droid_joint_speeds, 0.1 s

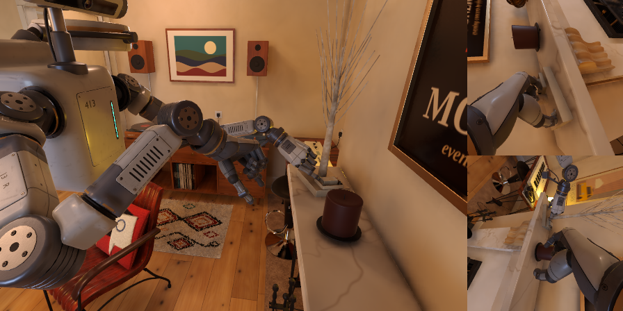R joints 51 41 -38 117 -124 75 149, 494 -96 138, 57 -14 -81, 26 96 2, 36, tips 15 11 124, 15 82 125, 6 44 74, -10 40 66, -21 39 59. L joints 44 25 -20 68 52 -50 -82, 662 214 37, 69 25 -68, -36 93 -2, 47, tips 14 -5 125, 12 -91 125, 7 -44 72, -10 -41 64, -21 -40 58. Torso joints 888. Camera 512 -558 408, -13 91 -39, 99 14 1

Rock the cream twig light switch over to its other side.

[0.01, -0.01, -0.01, -0.01, -0.01, 0.01, 0.00, 0.62, 0.000, 0.000, 0.000, 0.000, 0.000, 0.000, 0.000, 0.000, 0.000, 0.000, 0.000, 0.000, 0.000, 0.000, 0.000, 0.00, 0.00, 0.00, -0.02, 0.01, 0.00, -0.02, 0.73, 0.002, -0.020, -0.010, 0.010, 0.017, 0.000, 0.000, -0.001, -0.016, 0.000, -0.006, -0.016, -0.006, -0.006, -0.011, 0.000]
